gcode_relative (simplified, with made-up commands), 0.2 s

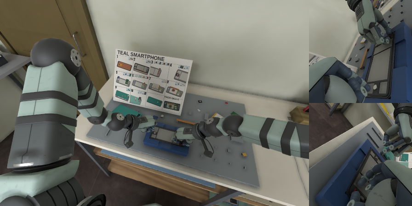R 440 25 43, 0 1 -100, -4 100 1, 5, tips 15 26 90, 15 52 92, 6 37 62, -8 34 56. L 444 166 68, 21 -19 -96, -70 66 -29, 0, tips 18 -37 67, 15 -39 104, 5 -36 62, -8 -33 56. Base. Head 22 48. Camera 128 30 642, 62 25 -74, 37 -93 0

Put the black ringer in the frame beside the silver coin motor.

T1 G91 G1 X0.0 Y0.0 Z0.0 A0.0 B0.0 C0.0 S5.4
T2 G91 G1 X2.5 Y3.4 Z2.1 A0.0 B0.0 C0.0 S0.1
T2 M100 (index) 0.6 -1.5 -0.1
